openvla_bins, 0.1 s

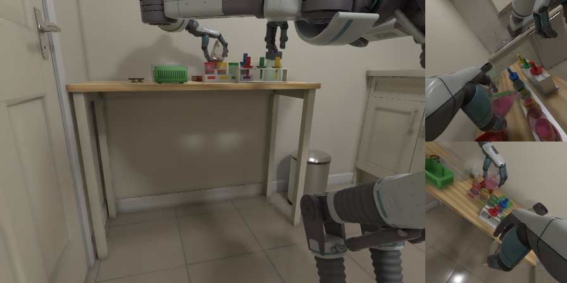R 265 -393 979, 4 99 17, -32 -15 94, 52, tips 22 22 153, 30 95 155, 6 94 155. L 22 -447 1248, 28 87 41, -90 39 -21, 70, tips 22 -12 154, 30 -104 155, 5 -101 155. Camera 887, 0 -96 -28

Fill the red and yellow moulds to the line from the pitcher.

128 128 128 128 128 128 112 128 128 128 128 128 128 128 128 128 128 128 128 128 128 128 118 128 128 128 128 128 128 128 128 128
